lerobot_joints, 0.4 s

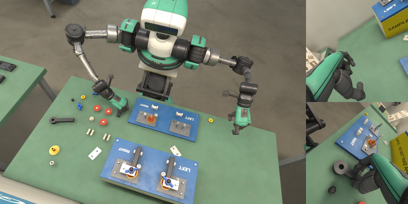R joints 122 61 -125 117 -56 45 125, 417 -134 16, 0 -1 -100, 0 100 -1, 17, tips 15 30 124, 24 62 125, 7 62 125, -10 40 63, -21 40 56. L joints 135 106 -101 118 75 -81 27, 421 481 173, 1 -1 -100, -96 -27 0, 31, tips 16 -15 108, 16 -79 108, 7 -44 74, -10 -40 66, -22 -39 60. Torso joints 204. Base. Camera 912 128 990, -52 -8 -85, -27 96 8
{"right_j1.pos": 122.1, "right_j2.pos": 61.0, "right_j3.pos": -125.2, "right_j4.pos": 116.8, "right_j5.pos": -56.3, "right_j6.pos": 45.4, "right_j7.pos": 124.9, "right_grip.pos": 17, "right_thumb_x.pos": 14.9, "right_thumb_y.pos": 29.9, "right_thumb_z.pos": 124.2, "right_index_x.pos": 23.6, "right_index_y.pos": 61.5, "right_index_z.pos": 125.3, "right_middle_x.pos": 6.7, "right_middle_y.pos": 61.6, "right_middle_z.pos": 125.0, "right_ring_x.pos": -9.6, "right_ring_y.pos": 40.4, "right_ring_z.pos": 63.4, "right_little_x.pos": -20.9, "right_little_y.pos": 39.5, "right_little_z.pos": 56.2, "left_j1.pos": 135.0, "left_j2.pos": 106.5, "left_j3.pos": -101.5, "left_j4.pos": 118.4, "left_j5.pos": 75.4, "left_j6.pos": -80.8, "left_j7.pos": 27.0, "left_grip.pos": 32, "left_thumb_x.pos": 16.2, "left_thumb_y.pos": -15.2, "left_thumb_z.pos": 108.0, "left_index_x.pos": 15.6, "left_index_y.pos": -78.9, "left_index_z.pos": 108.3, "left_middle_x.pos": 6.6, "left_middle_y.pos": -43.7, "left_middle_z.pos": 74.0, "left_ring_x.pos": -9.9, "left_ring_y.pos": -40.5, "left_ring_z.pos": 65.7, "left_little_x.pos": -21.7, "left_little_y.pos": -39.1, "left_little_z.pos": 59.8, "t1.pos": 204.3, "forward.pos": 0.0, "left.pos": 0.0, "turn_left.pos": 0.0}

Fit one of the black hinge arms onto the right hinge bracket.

{"right_j1.pos": 122.5, "right_j2.pos": 61.1, "right_j3.pos": -125.0, "right_j4.pos": 116.8, "right_j5.pos": -56.2, "right_j6.pos": 45.8, "right_j7.pos": 125.2, "right_grip.pos": 2, "right_thumb_x.pos": 16.9, "right_thumb_y.pos": 52.0, "right_thumb_z.pos": 116.6, "right_index_x.pos": 21.8, "right_index_y.pos": 49.1, "right_index_z.pos": 121.4, "right_middle_x.pos": 5.9, "right_middle_y.pos": 51.8, "right_middle_z.pos": 120.7, "right_ring_x.pos": -9.6, "right_ring_y.pos": 40.5, "right_ring_z.pos": 59.4, "right_little_x.pos": -20.8, "right_little_y.pos": 40.1, "right_little_z.pos": 52.9, "left_j1.pos": 135.0, "left_j2.pos": 106.5, "left_j3.pos": -101.5, "left_j4.pos": 118.5, "left_j5.pos": 75.4, "left_j6.pos": -80.8, "left_j7.pos": 27.0, "left_grip.pos": 32, "left_thumb_x.pos": 16.1, "left_thumb_y.pos": -15.1, "left_thumb_z.pos": 107.5, "left_index_x.pos": 15.4, "left_index_y.pos": -79.2, "left_index_z.pos": 108.0, "left_middle_x.pos": 6.6, "left_middle_y.pos": -44.0, "left_middle_z.pos": 73.6, "left_ring_x.pos": -9.9, "left_ring_y.pos": -40.4, "left_ring_z.pos": 65.2, "left_little_x.pos": -21.5, "left_little_y.pos": -39.1, "left_little_z.pos": 60.0, "t1.pos": 204.3, "forward.pos": 0.0, "left.pos": 0.0, "turn_left.pos": 0.0}
